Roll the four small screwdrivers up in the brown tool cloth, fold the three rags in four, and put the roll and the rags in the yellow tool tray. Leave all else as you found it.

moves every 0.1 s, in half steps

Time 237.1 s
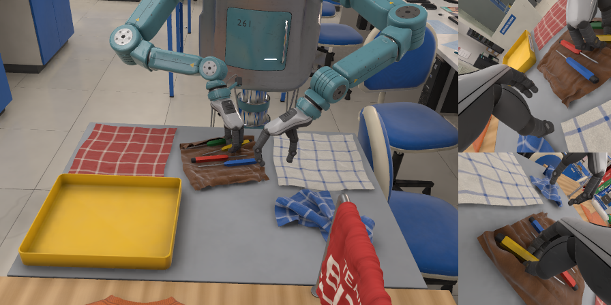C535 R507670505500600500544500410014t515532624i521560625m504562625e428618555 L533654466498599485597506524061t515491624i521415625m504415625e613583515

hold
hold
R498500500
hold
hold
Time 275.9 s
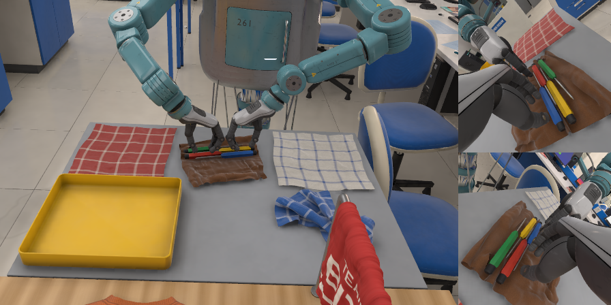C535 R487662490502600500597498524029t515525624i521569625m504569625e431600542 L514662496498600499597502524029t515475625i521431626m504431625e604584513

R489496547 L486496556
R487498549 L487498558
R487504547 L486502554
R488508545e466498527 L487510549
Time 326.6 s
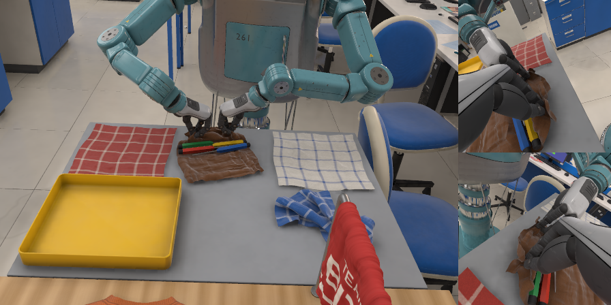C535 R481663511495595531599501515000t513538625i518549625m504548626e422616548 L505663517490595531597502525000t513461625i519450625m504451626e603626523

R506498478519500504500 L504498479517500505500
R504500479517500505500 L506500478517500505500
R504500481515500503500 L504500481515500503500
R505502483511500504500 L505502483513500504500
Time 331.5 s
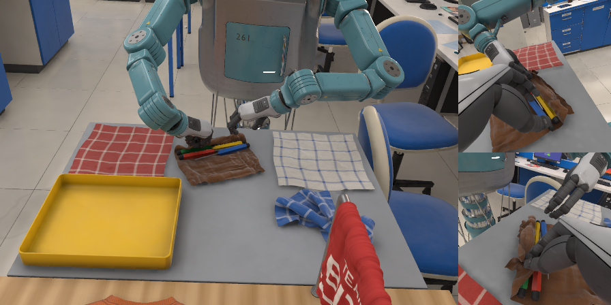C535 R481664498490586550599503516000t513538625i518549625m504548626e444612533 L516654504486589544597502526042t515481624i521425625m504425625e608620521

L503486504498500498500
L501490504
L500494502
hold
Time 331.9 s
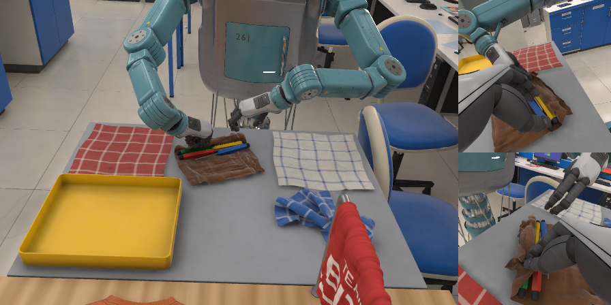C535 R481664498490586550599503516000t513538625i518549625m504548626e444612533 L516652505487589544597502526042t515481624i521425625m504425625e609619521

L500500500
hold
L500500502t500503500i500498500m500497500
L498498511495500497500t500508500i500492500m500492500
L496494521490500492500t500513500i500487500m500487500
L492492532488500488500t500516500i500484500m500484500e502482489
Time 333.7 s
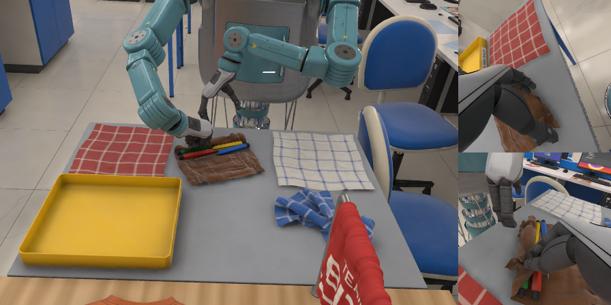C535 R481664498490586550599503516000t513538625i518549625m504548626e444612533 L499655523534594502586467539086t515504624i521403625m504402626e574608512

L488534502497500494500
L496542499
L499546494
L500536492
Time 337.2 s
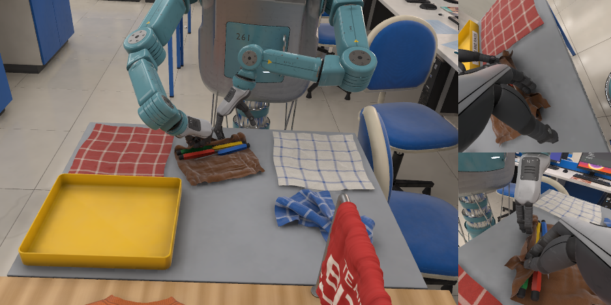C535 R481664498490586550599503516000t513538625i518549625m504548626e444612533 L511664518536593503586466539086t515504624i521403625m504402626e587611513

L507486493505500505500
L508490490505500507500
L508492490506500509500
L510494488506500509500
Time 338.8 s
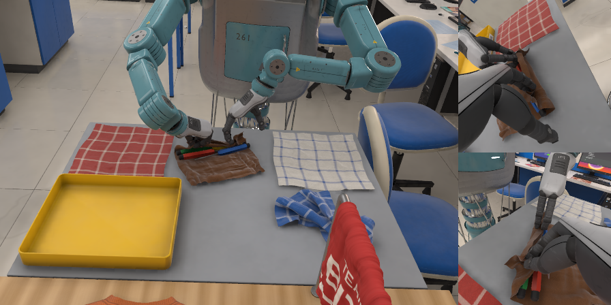C535 R481664498490586550599503516000t513538625i518549625m504548626e444612533 L516662510518598511591479536086t515504624i521403625m504402626e603612515

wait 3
L502500498
L503500495
L505502493
L505502493498500500500
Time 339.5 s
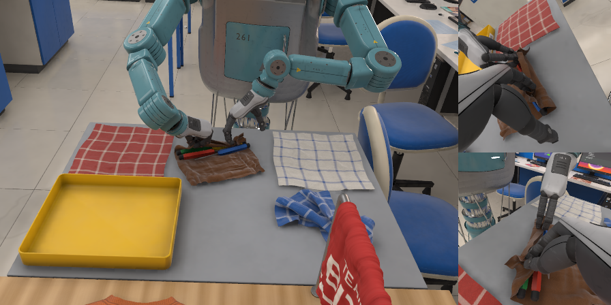C535 R481664498490586550599503516000t513538625i518549625m504548626e444612533 L517662509518598511591479536086t515504624i521403625m504402626e603612515

L507502493498500498500
L507502493496500499500
L507500493496500499500
L507500495495500497500
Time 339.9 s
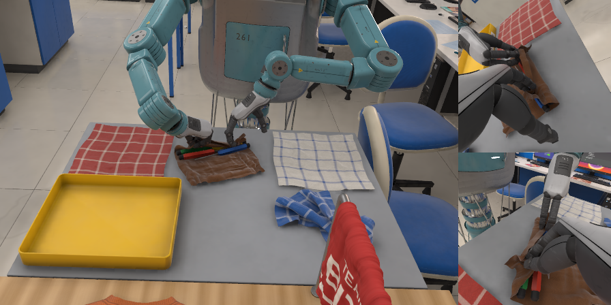C535 R481664498490586550599503516000t513538625i518549625m504548626e444612533 L518662508519598508591480537086t515504624i521403625m504402626e604612515

L507502495495500497500
L505502495496500499500
hold
L502500498498500498500
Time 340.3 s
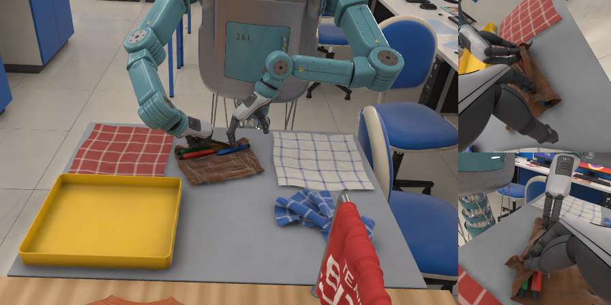C535 R481664498490586550599503516000t513538625i518549625m504548626e444612533 L520663506520598505591479537086t515504624i521403625m504402626e605612515

hold
hold
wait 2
R498500500t503518494i501489496m500496497
R496500499t502505497i502502500m500508499
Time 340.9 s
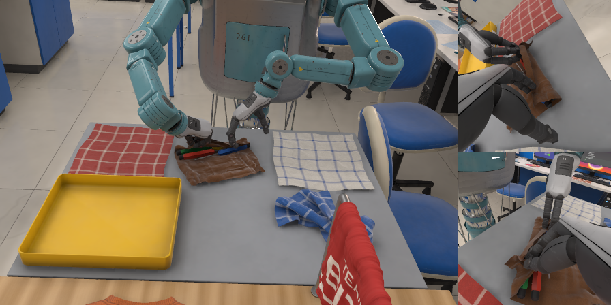C535 R481664498490586550599503516000t514537625i519549625m504549626e444612533 L520663506521598505590479537086t515504624i521403625m504402626e604612515

R494500499t502488499i502518502m500524502
R493500497t502481499i501525500m500525500
R493500497t501481500i501523499
R496500499i501513499
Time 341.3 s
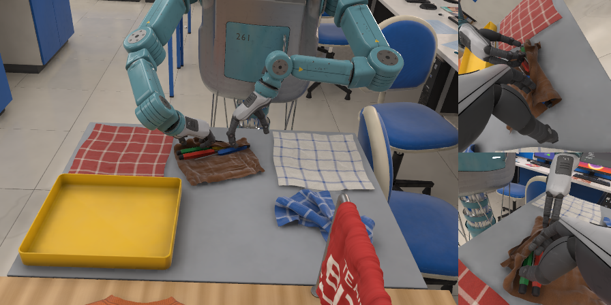C535 R479664497490586550599503516038t515520624i521573626m504573625e444611533 L520663506521598505590479537086t515504624i521403625m504402626e604612515

Rt500496500m500503500
Rt500499500i500501500
R500500500
hold
R500498498
R499494494
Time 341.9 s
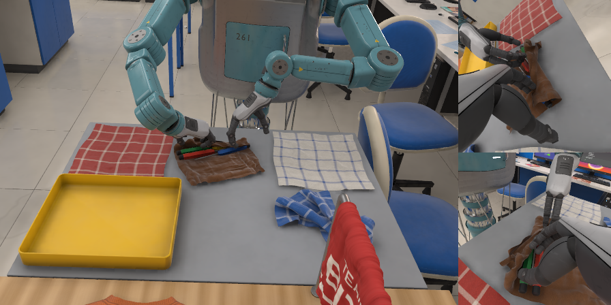C535 R479663497490586550599503516042t515518624i521575626m504575626e444611533 L520663506521598505590479537086t515504624i521403625m504402626e604612515

R500490490
R499486486
R497480486
R496476491498498498500
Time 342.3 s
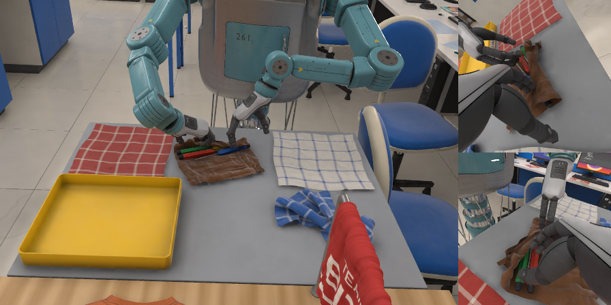C535 R479660495490586550599503516042t515518624i521575626m504575626e446609531 L520663506521598505590479537086t515504624i521403625m504402626e604612515

R493474497494496499500
R490472502488496500500e456490513
R489472506484496499500e445490519
R487476509482494499500
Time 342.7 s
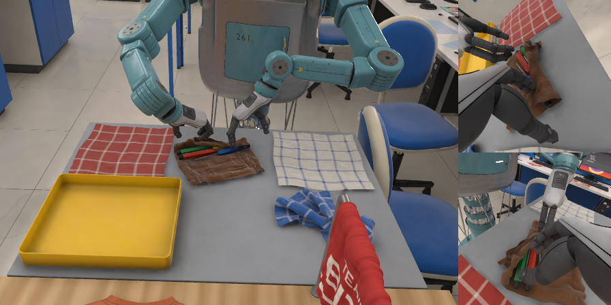C535 R477655494489590543598504518042t515518624i521575626m504575626e439607533 L520663506521598505590479537086t515504624i521403625m504402626e604612515

R489480508484494499500
R493486507487496498500
R495492505491498498500
R496496503
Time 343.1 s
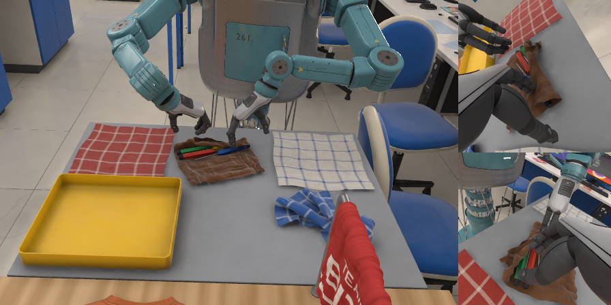C535 R475652495488593533598505521042t515518624i521575626m504575626e432606536 L520663506521598505590479537086t515504624i521403625m504402626e604612515

hold
hold
R494500509496498503500t500498500i500502500m500503500
R488498521491496504500t500492500i500508500m500508500
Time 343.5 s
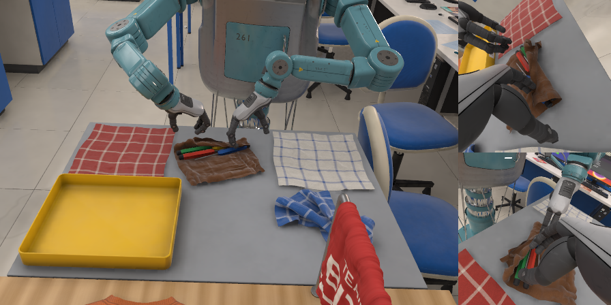C535 R475651496488594532597506522043t515518624i521576626m504576626e430606537 L520663506521598505590479537086t515504624i521403625m504402626e604612515

R483498530486494503500t500487500i500513500m500513500
R480498534484492503500t500483500i500516500m500516500
R477500539481492506500t500485500i500514500m500514500
R478500543477494506500
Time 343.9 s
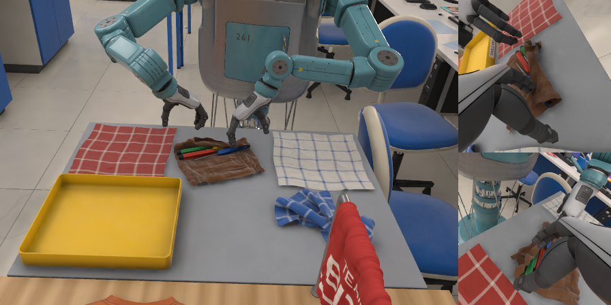C535 R470651503483597519596512526078t515501624i521594626m504593626e420607544 L520663506521598505590479537086t515504624i521403625m504402626e604612515

R482500542476496505500
R484504542476498503500
R487516539474498503500
R489530539473498505500
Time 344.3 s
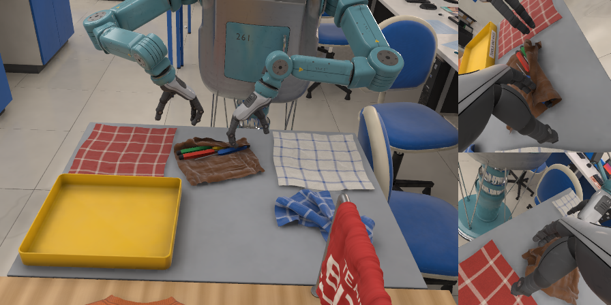C535 R467653511480598500595520525086t515496624i521597626m504597626e410607556 L520663506521598505590479537086t515504624i521403625m504402626e604612515

R494538530476500503500
R495544517484500501500
R497548507492500500500
R498546500496500499500
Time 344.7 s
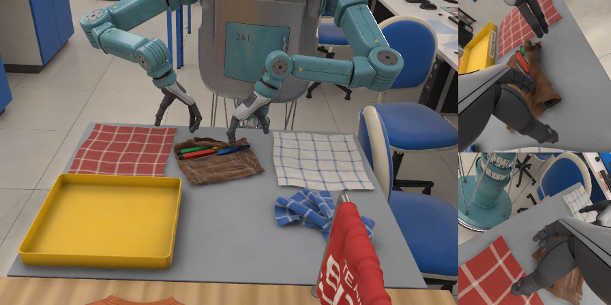C535 R465662515478597487595524522086t515496624i521597626m504597626e405609564 L520663506521598505590479537086t515504624i521403625m504402626e604612515

R501532494
R502518487
R503508485
R505504483
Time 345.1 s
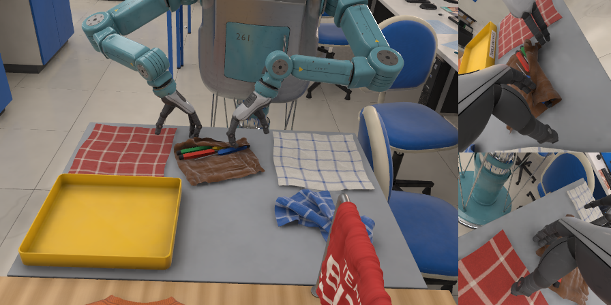C535 R466667513479597486595524522086t515496624i521597626m504597626e407612563 L520663506521598505590479537086t515504624i521403625m504402626e604612515

R505502483
R503502483
R503500483e507494484
R502500481
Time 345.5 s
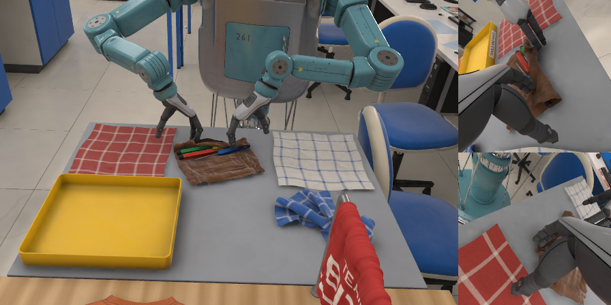C535 R466667509479597486595524522086t515496624i521597626m504597626e409612560 L520663506521598505590479537086t515504624i521403625m504402626e604612515

R504500481
R504500481
R503498483
R501496485
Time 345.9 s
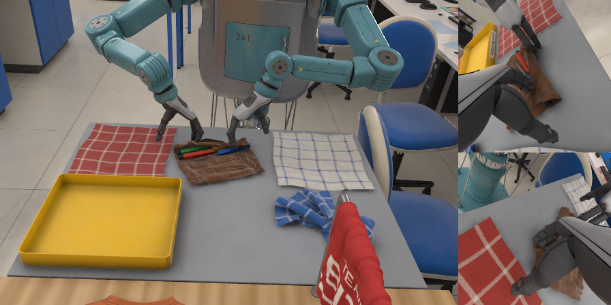C535 R467667505479597486595524522086t515496624i521597626m504597626e411612557 L520663506521598505590479537086t515504624i521403625m504402626e604612515

R502490487
R500486490502500502500
R500484490504500501500
R502484489506500501500
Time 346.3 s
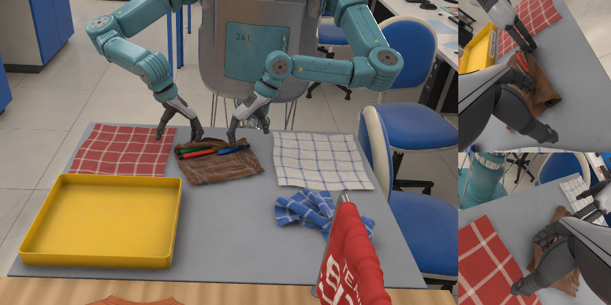C535 R467665503478597487594524522086t515496624i521597626m504597626e412611555 L520663506521598505590479537086t515504624i521403625m504402626e604612515

R502488487506500501500
R501490485507500503500
R501492484507500503500
R502494481506500501500
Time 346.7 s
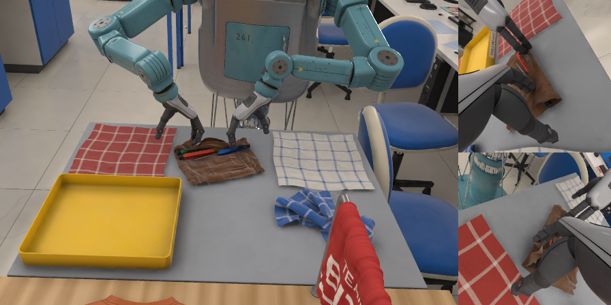C535 R468662500477597492594524523086t515496624i521597626m504597626e415610551 L520663506521598505590479537086t515504624i521403625m504402626e604612515

R502498481504500501500
R502500481502500502500
R501500484502500502500
R501500484
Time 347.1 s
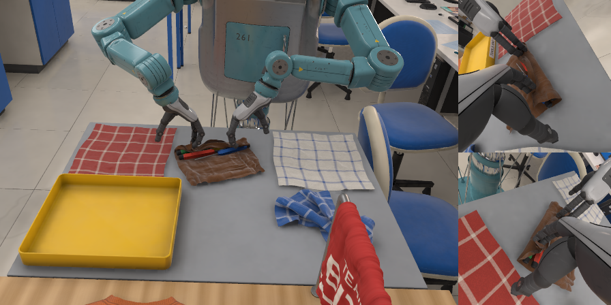C535 R468662496476597495594524524086t515496624i521597626m504597626e418610547 L520663506521598505590479537086t515504624i521403625m504402626e604612515

R501500485
R500500490500500500500
R501500494
R501500494
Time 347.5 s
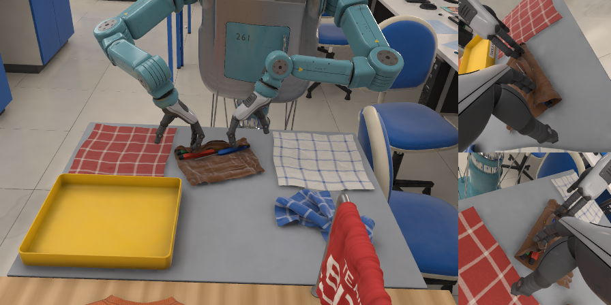C535 R468662494476597496594524524086t515496624i521597626m504597626e420609546 L520663506521598505590479537086t515504624i521403625m504402626e604612515

hold
hold
hold
R500500498
R499502496498500498500
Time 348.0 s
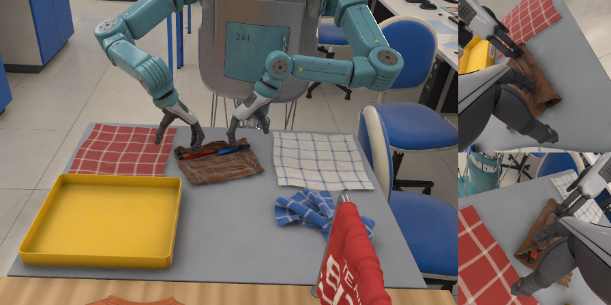C535 R468662493476597495594524524086t515496624i521597626m504597626e421609545 L520663506521598505590479537086t515504624i521403625m504402626e604612515

R500502492496500499500 L502500498
R500502490494500499500 L501502496498500500500
R500500488494500499500 L503502495496500499500
R498500488493500497500 L504502497
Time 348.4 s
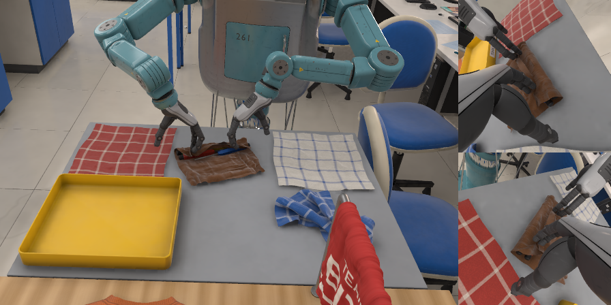C535 R468662490477597491594524523086t515496624i521597626m504597626e420610545 L520663505521598503590479538086t515504624i521403625m504402626e605612515

R498500488491500498500 L503500495495500497500
R496502489489500498500 L505500495493500497500
R495502487489500498500 L505500495491500498500
R495502487491500498500 L505500493493500497500
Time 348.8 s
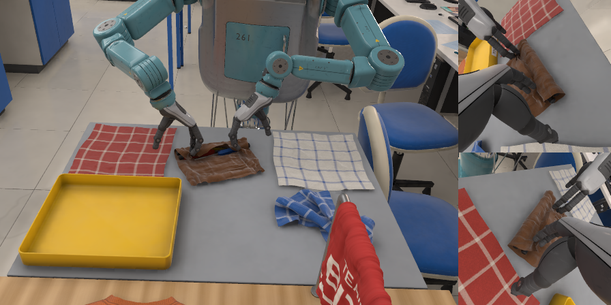C535 R468662488479597485595524522086t515496624i521597626m504597626e419610547 L521663504523597499590480539086t515504624i521403625m504402626e605611515

R496502489494500499500 L505502493493500497500
R498502488494500499500 L505502495
R498500490494500499500 L506502497496500499500
R499500494496500499500 L504500497496500499500
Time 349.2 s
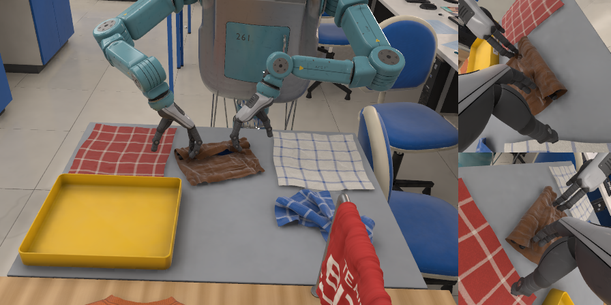C535 R467663485480596480595524521086t515496624i521597626m504597626e419610547 L522663503524597495590480539086t515504624i521403625m504402626e605611515

R499500496 L502500498
R499500496 L502500498498500498500
hold
hold
hold
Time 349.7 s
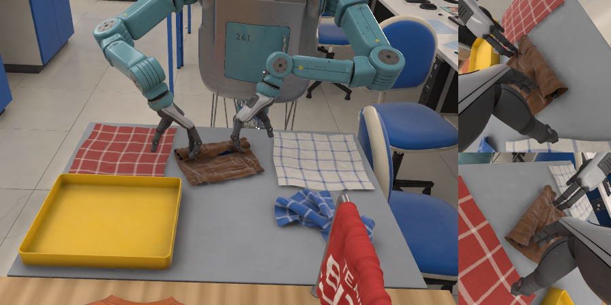C535 R467662484480596480595524520086t515496624i521597626m504597626e419610547 L523663502525597493589480540086t515504624i521403625m504402626e605611515

R503494495502500498500t500506500i500496500m500495500 L499494496503500504500t500495500i500506500m500505500
R508488490507500495500t500512500i500490500m500489500 L500488488503500507500t500489500i500512500m500511500e512488498
R513486485511498492500t500512500i500490500m500489500 L501486482504500509500t500489500i500512500m500512500
R519488482510498490500t500511500i500490500m500488500 L500488478504502511500t500490500i500512500m500512500
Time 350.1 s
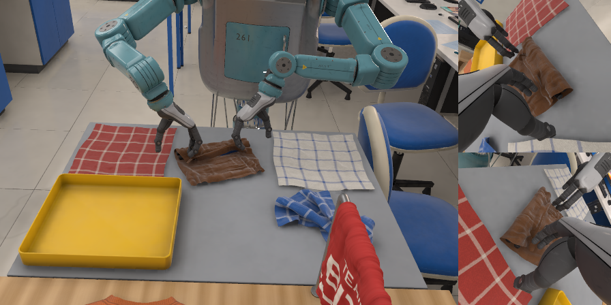C535 R469661483484597484596520522067t515506624i521588626m504587626e422610544 L522661500521598495590483539067t515495625i521414625m504412626e607609515

R527494481510500490500t500511500i500490500m500488500 L496492470505502513500t500490500i500512500m500512500
R535500479512502488500t500511500i500490500m500489500 L492498467503502516500t500490500i500510500m500512500
R541502480512502488500t500508500i500491500m500494500 L485502464503504516500t500490500i500505500m500505500
R543502481510502488500t500502500m500497500 L481504463503506516500t500501500
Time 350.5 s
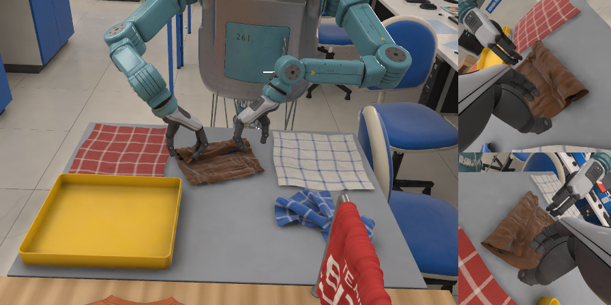C535 R476660479492599493597509523042t515519624i521576626m504575626e430610538 L520661494510599498593491537042t515483625i521426625m504425626e609610516

R543504481510502488500t500498500i500498500 L479504463503504514500t500496499i500505499m500503499
R541506482508502490500t500503499i500496499m500497499 L479506465501504514500t500497500i500501500m500502500
R537508483506502491500t500502500i500499500m500499500 L481506465500504512500t500494499i500503499m500502499
R531510482505502493500t500504499i500497499m500499499 L485506466502504508500t500499500i500499500m500501500
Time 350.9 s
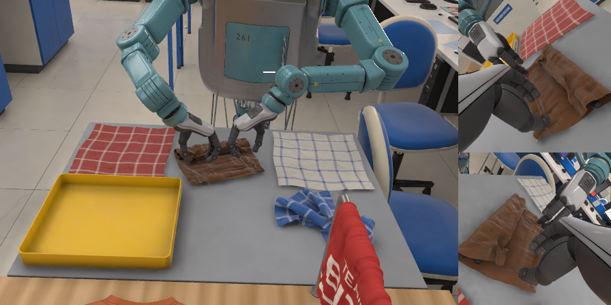C535 R485661475500600499598500521037t515520624i521572625m504572625e440610533 L515662486500600499594500534037t515479624i521428625m504427625e607611516

R521510480t500501500i500501500m500501500 L492508471501502506500
R515512481 L497512474i500498501m500500501
R511514482500500498500 L500514480m500499500
R508516486 L501516484
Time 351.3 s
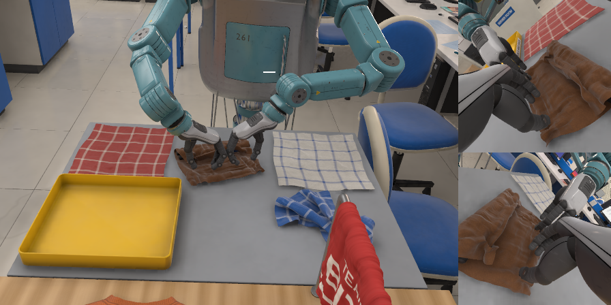C535 R488664472502600500598498521035t515521624i521572625m504571625e448609530 L515664481498600500594502533036t515479624i521427625m504430625e605612515

R506514491t500499500m500503500 L500514490m500496500
R505510493m500504500 L501512494
Rm500504501 L499506496m499495501
Rm500505501 Lm499495501
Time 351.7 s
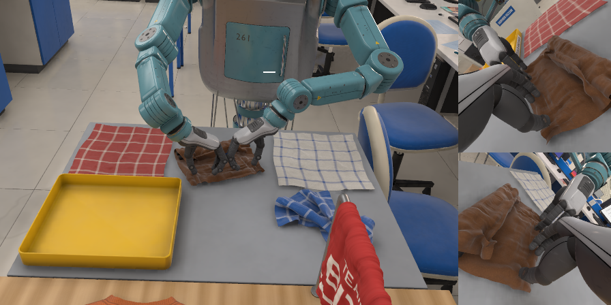C535 R489666470503600501598497520036t515520624i521573625m504571625e453608529 L515667479497600499594503533037t515479624i521427626m504429625e605613516

hold
Rm501505500
R504500501 Lm500496500
R504502499 L498502498m500495500
R504504499 L497506496
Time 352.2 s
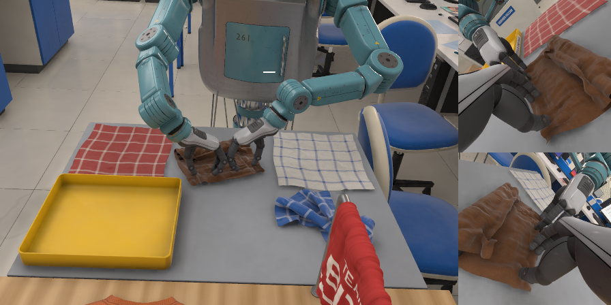C535 R489667469503600501598497520037t515520624i521573625m504572625e453608529 L515667479497600499594503533037t515479624i521427626m504428625e605613516

R504506499m501505500 L497508496
R506510499 L497510496
R506510499 L497510496
R506510499 L497512496m499496500
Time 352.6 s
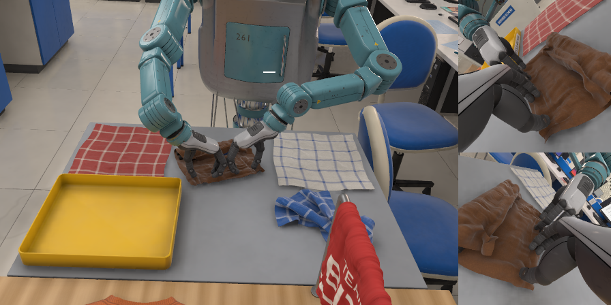C535 R489669469503600501598497520037t515520624i521573625m504572625e456608528 L515669478497600499594503533038t515479624i521427626m504427625e604614516

R504510501 L496510499
R504508501 L498508500
R507506503m500506501 L498506500
R507504503 L498504498
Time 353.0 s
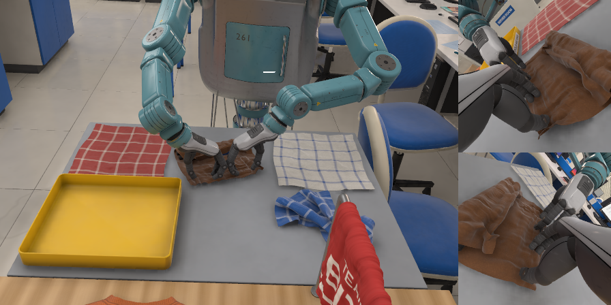C535 R489670469503600500598497520038t515520624i521573625m504573625e458607528 L515670478497600499594503533037t515479624i521427626m504427625e604615517

hold
R504504501
Rt500501501
hold
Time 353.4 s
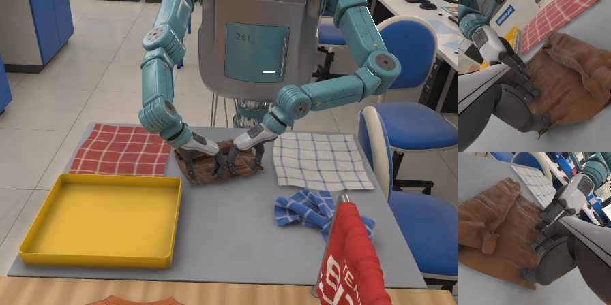C535 R488670469503600500598497520038t515520624i521573625m504574626e458607528 L515670478497600499594503533037t515479624i521427626m504427625e604615516

Rt500502501i500497500m501499500 Lt500498500i500503500m500501500
R509506502t500505500i500495500m500495500 L494506499t500496500i500506500m500504500
R511506504t500506500i500495500m500494500 L491506498m500505500
R509506504t500506500i500495500m500494500 L491506498t500496500i500506500m500505500
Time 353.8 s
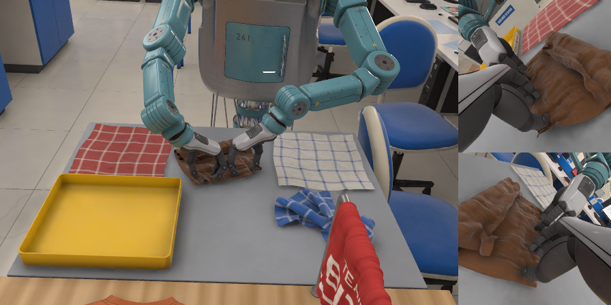C535 R490670469502600500598498520027t515524625i521568625m504566625e458607528 L514670478497600499594503533030t515478624i521432626m504434625e603615516

R507506503t500506500i500495500m500495500 L491504498t500496500i500506500m500504500
R509506502t500506500i500495500m500495500 L493504497t500496500i500506500m500504500
R509506504t500506499i500495500m500495500 L494506499t500495500i500506500m500504501
R509506504t500506499i500495500m500495500 L492506500t500495500i500506500m500504501
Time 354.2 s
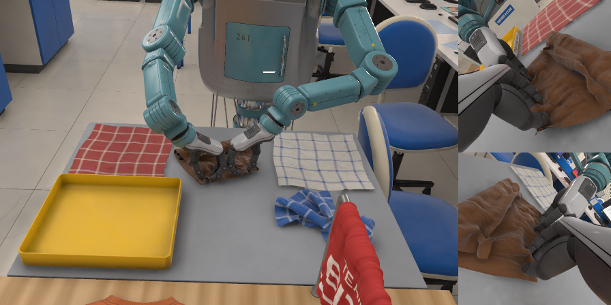C535 R491670469503600500598497521014t515531624i521562626m504557625e457608528 L513670477497600499594503533020t515475625i521440626m504441625e601615516

R507506503t500505500i500495500m500496501 L491506498t500494500i500506500m500504501
R509506502t500504500i500494500m500496500 L491506498t500494500i500506500m500505500
R509506502t500504500i500494500m500495500 L494506499t500493500i500507500m500505500
R507506503t500505500i500494500m500495500 L494506499t500493500i500507499m500505500
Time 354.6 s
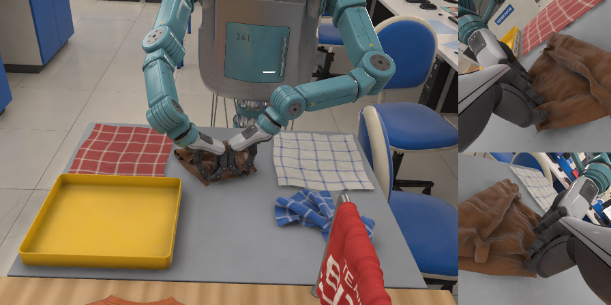C535 R493670470503600500598497521002t515535624i521555626m504550625e457609528 L512670477498600499594502533007t515470625i521447626m504448625e600615516

R507506503t500505500i500494499m500496500 L493506497t500493499i500507498m500505500
R504506501t500505500i500494499m500497500 L494506499t500492499m500504500
R504506501t500506500i500494499 L496506499t500493499
Rt500506498i499496498 Li500502500
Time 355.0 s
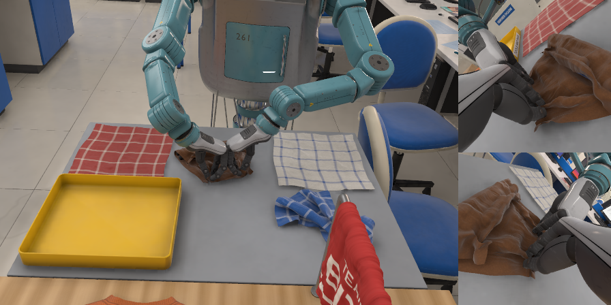C535 R493670470503600500598497521000t515537626i522552626m504548626e457609528 L511670476497600499594503533000t515465625i521451625m504452626e599615515

Rt501513496i499491497m501495498 Lt500493500
R502506502500498502500t502520493i498488495m501493497 Lt501493498i499502499m500502499
Ri499488495 L498506500t501487496i499506498m500505498
Rt502520493 Lt502481493i498511496m500507497
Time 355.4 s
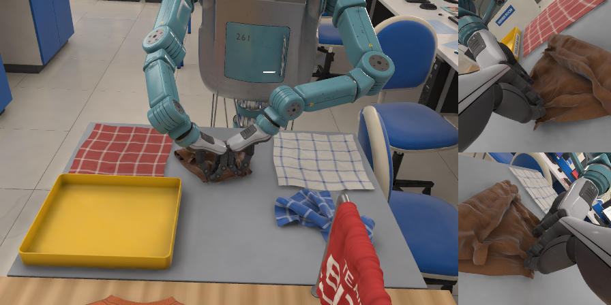C535 R493670470503600501598497521000t515538625i522551626m504547626e458609528 L511670476497600499594503533000t515464625i521451625m504453626e599615515

Lt502480493i499512495
Lm501506497
L498504500
R502502502 L498502500
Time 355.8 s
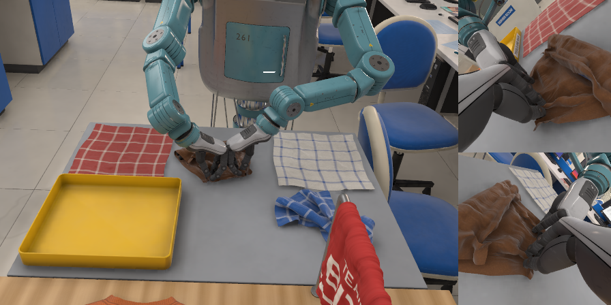C535 R493670470503600501598497521000t515538625i523550626m504547626e458609528 L511670476497600499594504533000t514464625i523453625m504453626e599615515

R502498502 L498498502
R503494504 L498494502
R501490504 L497488505
R501488504 L497486505
